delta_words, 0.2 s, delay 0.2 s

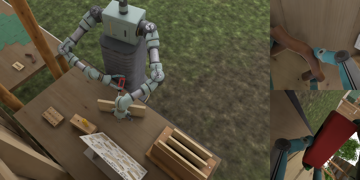R -98 1317 840, 89 43 -14, 43 -90 -4, 82, tips 0 -10 144, 64 43 148, -49 36 151. L -85 1300 544, -12 99 -3, -16 -5 -99, 85, tips 0 3 143, 60 -40 147, -65 -41 147. Base. Camera 2141, 2 86 52, 100 -2 0

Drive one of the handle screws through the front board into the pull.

R up 1 tipaway 0 close 15t500533473i473474505m521474499 L right 1 down 1 away 9 tipaway 2 tipright 1 close 15t500473478i470523502m529523504 B500500500
